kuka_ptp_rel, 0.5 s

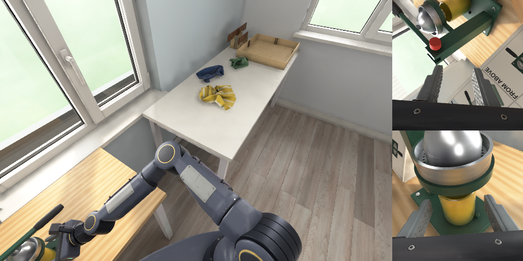R joints -19 101 45 80 1 -13 95, 322 399 80, 3 90 -44, 100 -4 0, 72. L joints 78 22 -38 113 67 87 -103, 138 530 217, 84 -6 -54, -41 57 -71, 40. Torso joints 529. Base. Camera 46 -25 802, 63 -24 -74, -36 -93 0

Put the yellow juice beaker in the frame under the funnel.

R: PTP_REL {A1 6.89, A2 -11.73, A3 -1.21, A4 17.36, A5 1.00, A6 -4.67, A7 2.68}
L: PTP_REL {A1 0.05, A2 0.18, A3 0.04, A4 -0.10, A5 0.07, A6 0.03, A7 -0.05}
